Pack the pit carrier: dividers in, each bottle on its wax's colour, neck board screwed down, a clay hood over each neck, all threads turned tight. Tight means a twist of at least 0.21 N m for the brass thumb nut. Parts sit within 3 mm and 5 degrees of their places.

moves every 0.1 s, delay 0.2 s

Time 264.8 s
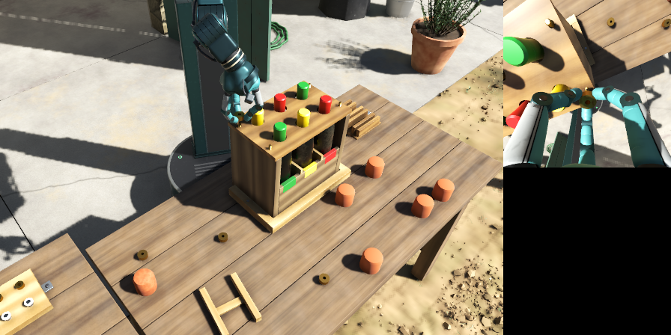C545 R493682476498600500403498525021t500482651i516509651m483510651e472649542

R501501500i485493492m516488490
Rt499509496i485492492m516488490
R500501501t499509496i485492492m516488490
Rt499509496i485492492m516488490
R499501501t499509496i485492492m516488490
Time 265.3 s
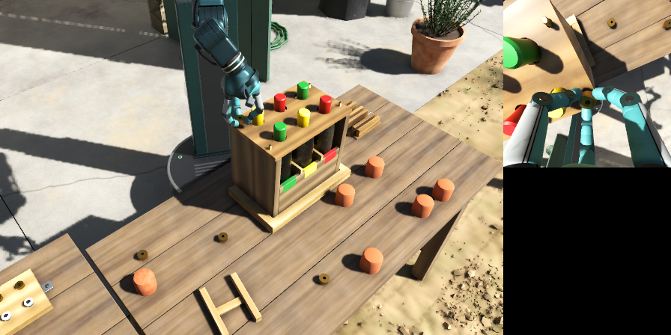C545 R493683476498600500403499525021t500482651i516509651m483510651e473649542

R499500500t499509496i485492492m516488490
Rt499509496i485492492m515488490
R500499499t499509496i485492492m515488490
R500500499t499509496i485492492m515488490
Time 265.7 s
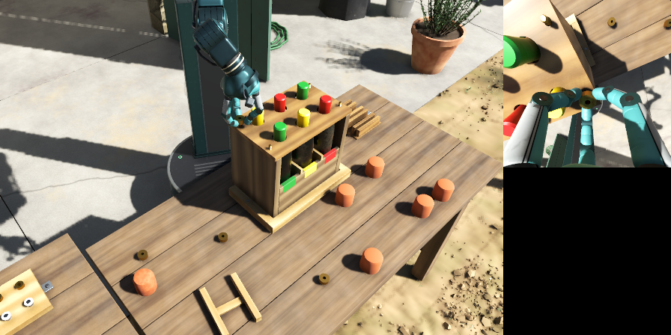C545 R493683476498600500403499525021t500482651i516509651m483510651e472650542

R500501500t499509496i485492492m515487491
R501503500t499509496i485492492m516487490
R501504500t499510496i484492492m516487490
R500504500t499510496i484492492m516487490
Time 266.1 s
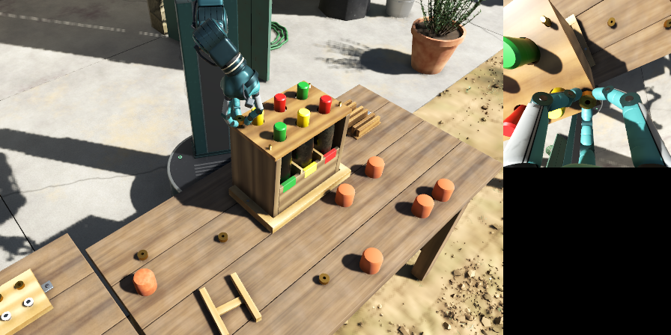C545 R493684476499600500403499525021t500482651i516509651m483510651e472650542

Rt499509496i484492492m516487490
Rt499509496i485492492m516487491
Rt499508496i486493492m515487491
Rt499508496i486493493m515488491
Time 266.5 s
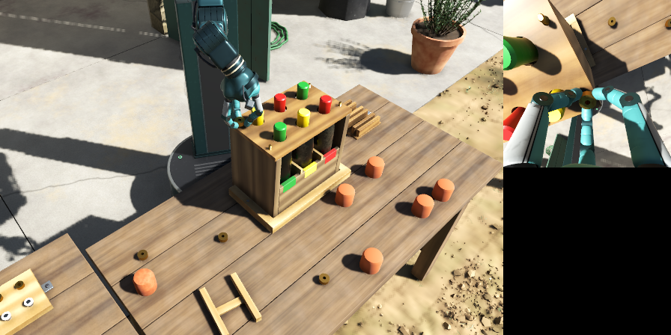C545 R493685476499600500403499525021t500482651i516509651m482510651e472650543

R500500500500511500500t499505497i490495495m512490493
R499499501500531499500t499503499i493497497m510491495
R499499502500546498500t499503499i494498497m508492495
R499499502500553499500i495498498m507492496
R500499501500546499500t500502499i497499499m504496498
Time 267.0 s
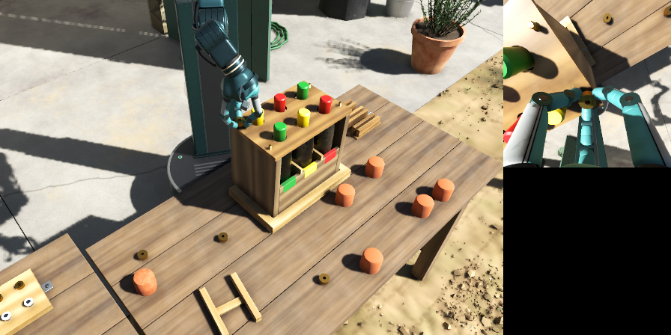C545 R493685476499600500414499552022t500481652i516509651m483510651e473654547

R500499501499531500500t500501500i499500500m500500501
R500499501500505500500t500499500i501500500m499500500
R500500501500473501500t500499500m499501500
R500500501500452501500t500499499i501501499m498501499
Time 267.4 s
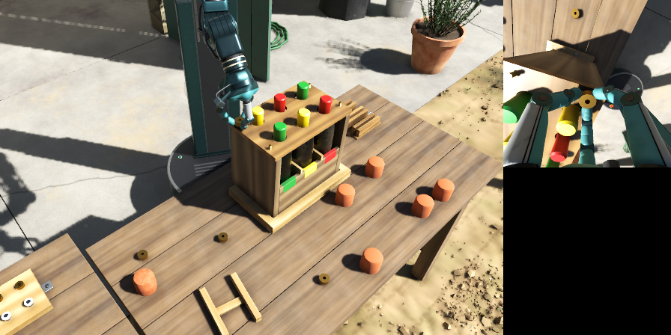C545 R493685476501600500454501589024t500480652i517510652m482511652e476657550

R500500500500445500500
R500499499500453499500t500501500i499500500m501500500
R500499499500468499500t500505498i494496498m506496498
R500500500500496500500t500509497i489493496m511493496
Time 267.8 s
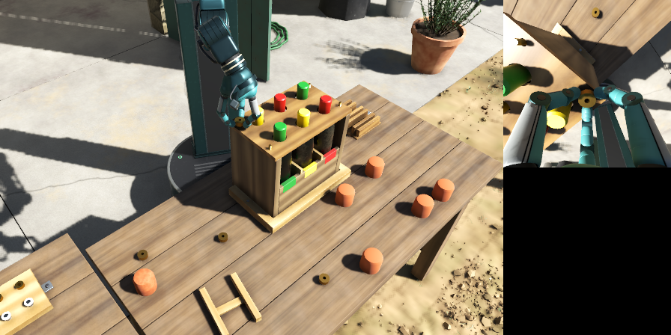C545 R493685477500600500409500542027t500479652i519511651m480511651e472652544

R500500501500528500500
R500500501500548500500t500506498i493496497m507496497
R500500501500555500500m508495497
R500500501500548500500t500503499i496498499m504498499
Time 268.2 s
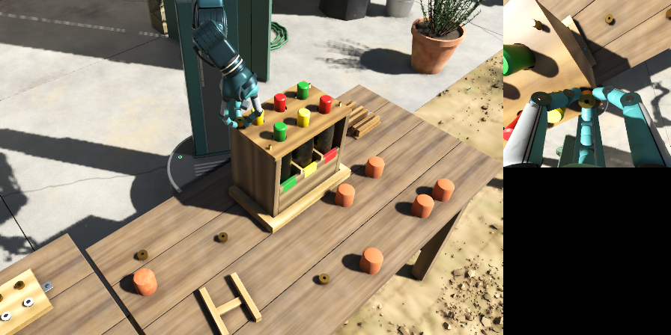C545 R493685477500600500413500550022t500481651i516509651m483510651e473654547

R500500501500532500500t500501500i499500500m500500499
R501500501500505500500t500499500i501500500m499500500
R501500501500474500500t500499500i501501500m498501500
R500500500500452500500t500499499
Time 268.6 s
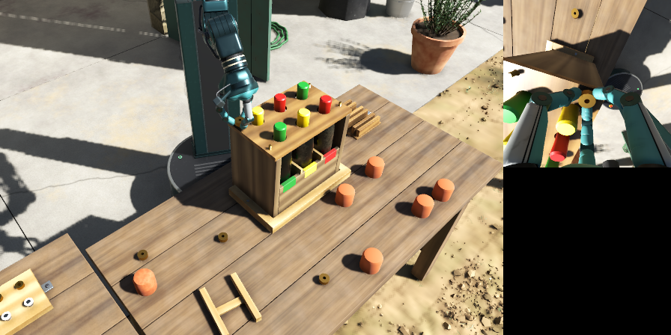C545 R493685477500600500454500589023t500480652i517510652m482510651e476657550

R499500499499445500500m499500500
R500500499499453500500t500499500m499501501
R501500500500469500500t500504499i495497498m504498499
R500499500500496500500t500508497i490494495m509495496
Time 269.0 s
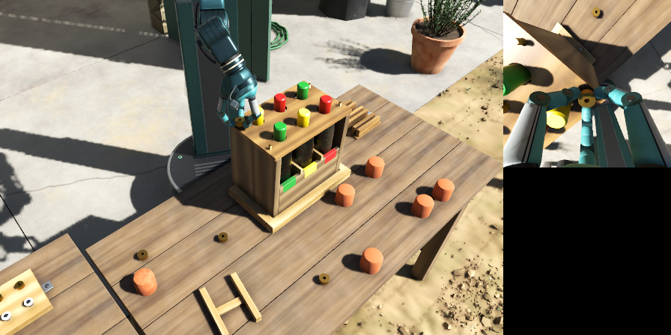C545 R493685477500600500409500542026t500478651i518511652m481511651e472652544

R500499500500528500500t500509497i489494495m511494495
R500499501500548500500t500506498i493496497m507496497
R500499501500555499500i492496497m507496497
R500499501500547499500t500503499i496498499m503498499
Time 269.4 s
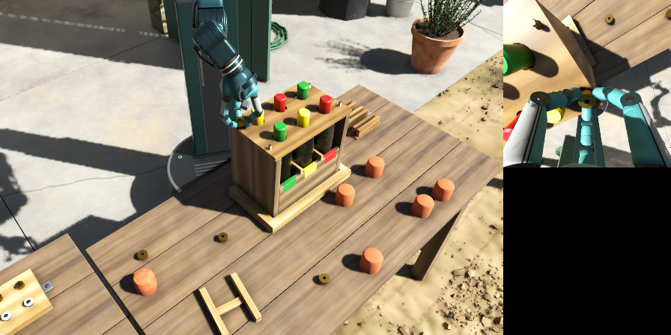C545 R493685477500600500414500551022t500481651i516509651m483510651e473654547

R500499500499532500500t500500499i499500500m499500500
R501499500499505501500t500499500i501500500
R501500501500473501500m499501500
R500500501500452500500i500500499
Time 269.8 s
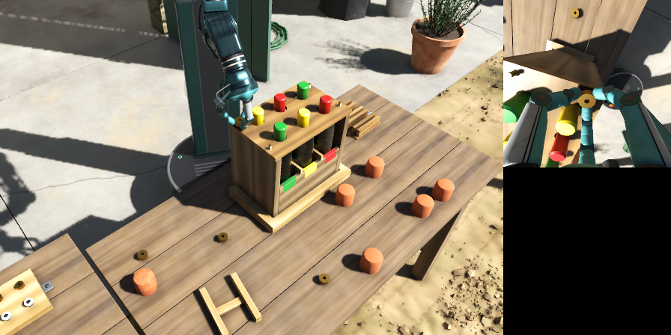C545 R493685477501600500454500589024t500480651i517510652m482511652e476657550

R499500499500445500500m500500499
R500500499500453500500t500499500i499500500m499500500
R501499499500469499500t500503499i495497498m504497498
R500500500500496499500t500507497i490494495m509495496
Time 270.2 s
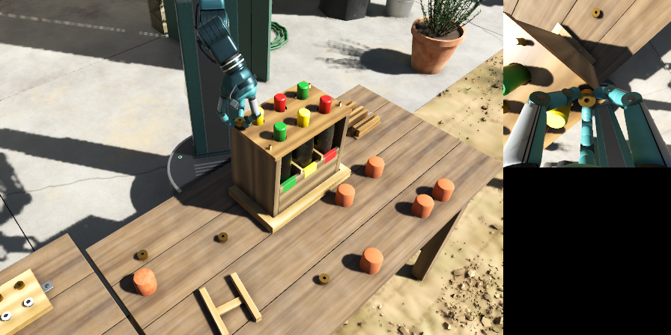C545 R493685477500600500409500542026t500479652i518510651m481511651e472652544

R499500501500528500500t500508497i489494495m510494496
R500500501500548500500t500505498i493496497m508496497
R500499501500555500500i492496497
R500499501500548500500t500502499i496498498m504498498
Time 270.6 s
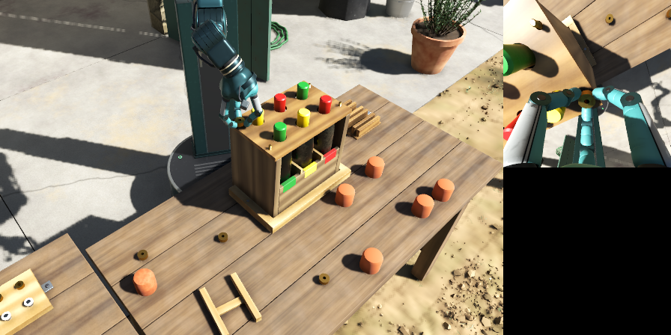C545 R493685477500600500414500550022t500481651i516509651m483510651e473654547

R501500500500532500500t500500499i500500499m500500499
R501500501500505500500t500499500i501500500m499500500
R500499501499474500500
R500499500499453501500
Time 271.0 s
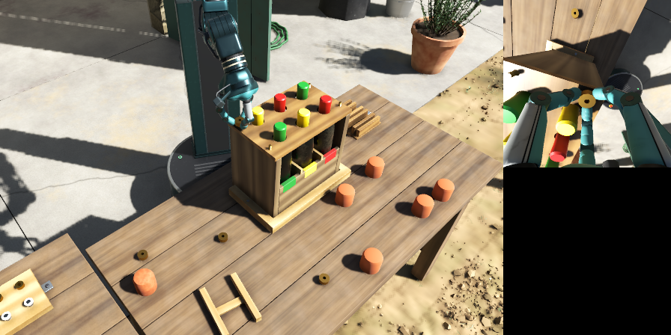C545 R493685477501600500454500589024t500480651i517510651m482510651e476657550

R500500499500445500500
R500500499500453500500t500499500
R500500499500469499500t500504499i494496497m505497498
R500500500500496500500t500508497i489494495m510494496
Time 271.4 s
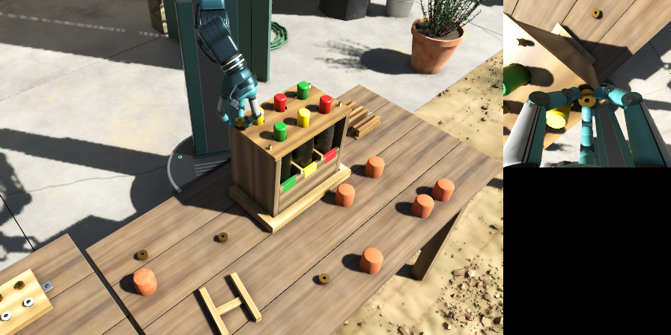C545 R493685477500600500409500542025t500479651i518510652m482511651e472652544

R500499501500527500500t500507497m509495496
R500499501500548500500t500504498i494496497m506496497
R500499501500555500500i493496497m507496497
R501499501500548500500t500502500i497498499m503498499
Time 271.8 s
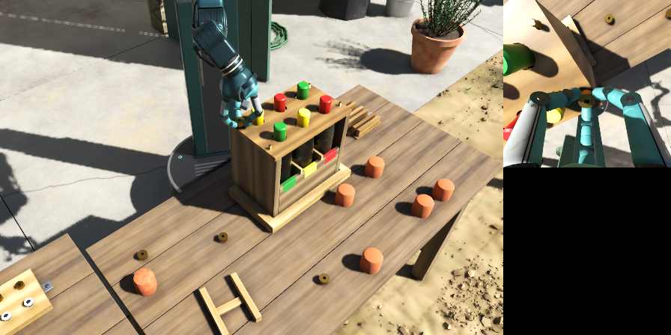C545 R493685477500600500413500550022t500480651i516509651m483510651e473654547

R501499500499532500500t500501500i499500500m501500500
R501499500499505500500t500499500i501500500m499500500
R500500500500473500500
R500500500500452500500
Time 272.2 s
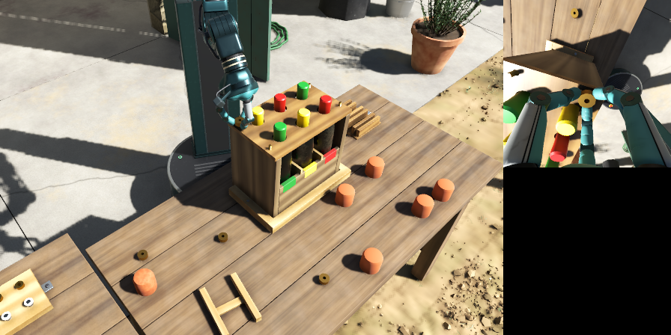C545 R493685477500600500454500589024t500480651i517510651m482510651e476657550

R500500500500446500500
R500500499499454500500i498499499m501499500
R500500499499469499500t500504499i493496497m506496498
R500500500500495500500t500508497i488493494m511494495
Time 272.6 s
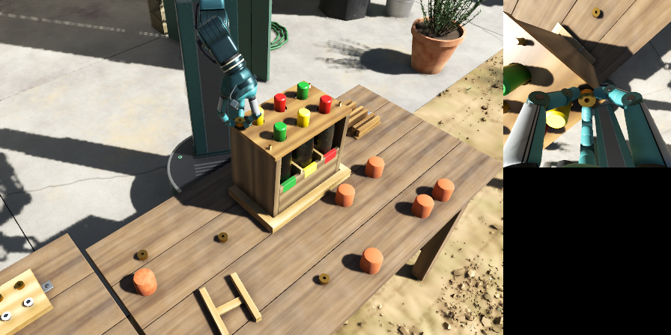C545 R493685477500600500409500542026t500478651i518511652m482511651e472652544

R500499500501527500500t500507498i490494496m509495496
R500499501501548500500t500504498i493496497m506496497
R500499501500556500500
R501499500499548500500t500502499i497498498m503498498
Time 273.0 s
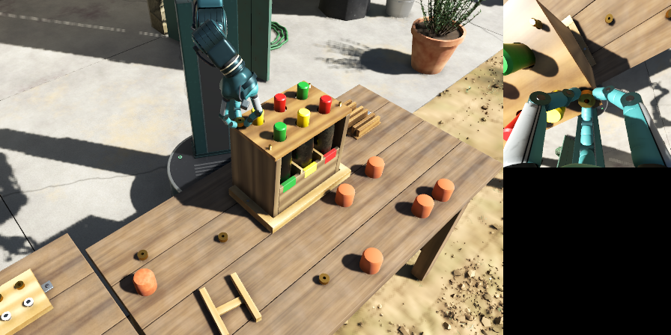C545 R493685477500600501413500550022t500480651i516509651m483510651e473654547

R501499500499532500500t500501500i500500499m501500500
R501499500499504500500t500499500i501500500m499500500
R500500500500472500500
R500500500500452501500
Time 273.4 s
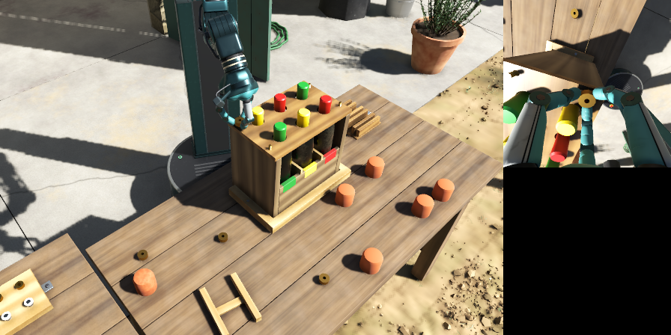C545 R493685477501600500454500589024t500479651i517510651m482510651e476657550

R499500500500445500500
R500500500500454500500t500500501m502499500
R500499499500472499500t500504499i493496497m507496497
R500500500500487499500t500508497i488493495m511493495
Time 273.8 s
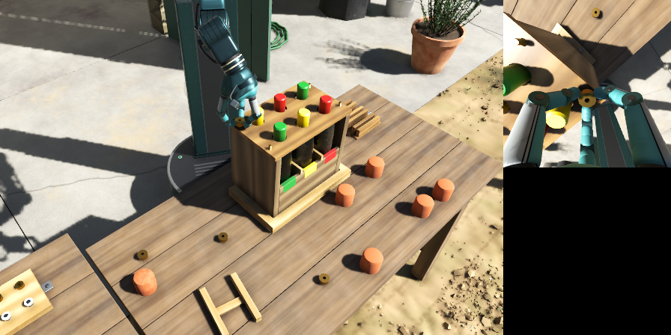C545 R493685477500600500409500542026t500478651i518510651m482511651e472652544

R500500500t500506497i491495496m509495496
Rt500504498i494497497m506496497
hold
hold
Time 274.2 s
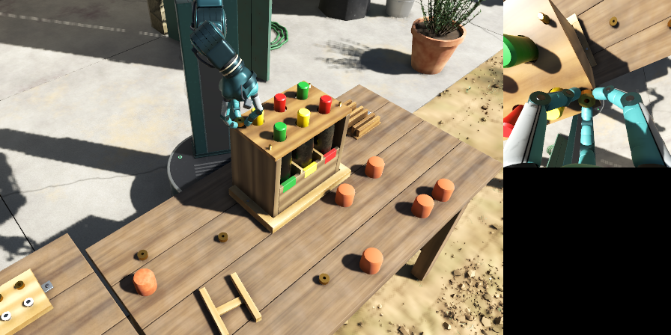C545 R493685477501600500403501525022t500480651i517510651m483510651e471650543

R500500500500521501500
R500500500500542501500
R500500501500552500500m507496497
R500500501500551500500t500503499i495497498m506497498
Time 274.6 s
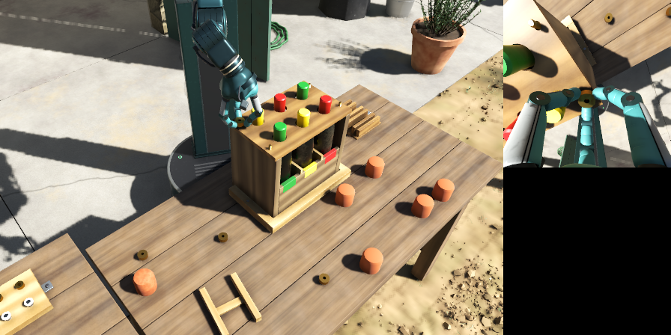C545 R493685477500600500414500552022t500480651i517510651m483510651e473654546

R501500500500539500500t500501499i498499499m502499499
R501500500499520500500t500499500i501500500m499500500
R500500500500488500500
R500500500500460500500
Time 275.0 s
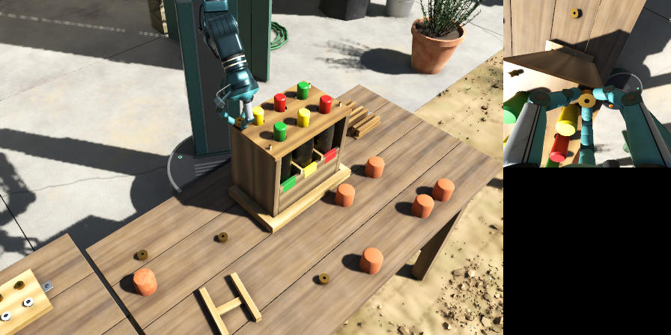C545 R493685477500600500454500589024t500479651i517510651m482510651e476657550

R500500500500447500500
R500500500499447500500t500498501i501501501m499501501
R500500499500460499500t500502500i496498499m504498499
R500500499500480499500t500506498i491495496m509495496
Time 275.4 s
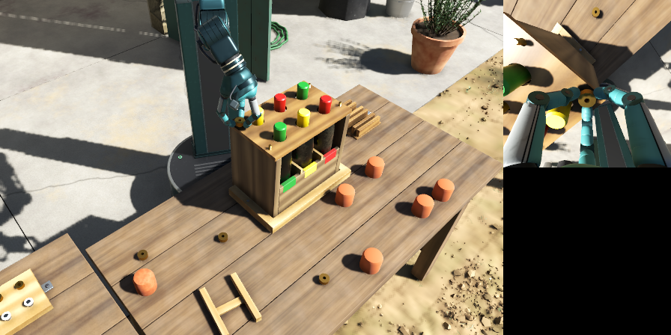C545 R493685477500600500409500542026t500478651i518511651m482511651e472653545

R500500500500512500500t500509496i488493494m512493494
R500499501500540500500t500506498i491495496m509495496
R500499501500554500500t500504499i493496498m508496497
R500499500500553500500t500503499i495497498m506497498
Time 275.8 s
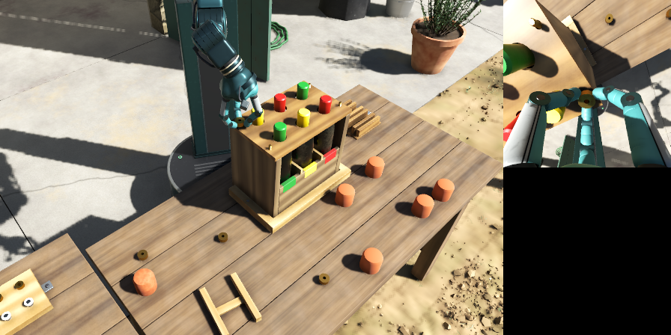C545 R493685477500600500414500550022t500480651i516509651m483510651e472654546

R501499500500540500500t500501499i498499499m502499499
R501499500500520500500t500500499i500500499m500500499
R500500500500488500500i500500499
R500500500500460500500
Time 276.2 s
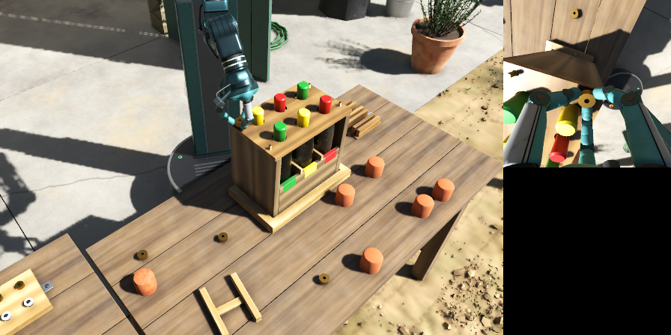C545 R493685477500600500454500589024t500479651i517510651m482510651e476657550

R500500500499447500500
R500499500499447500500t500497501i501501501m499501501
R500499499500460500500t500500501i497498499m503498499
R500500499500480499500t500505499i492495497m508495497
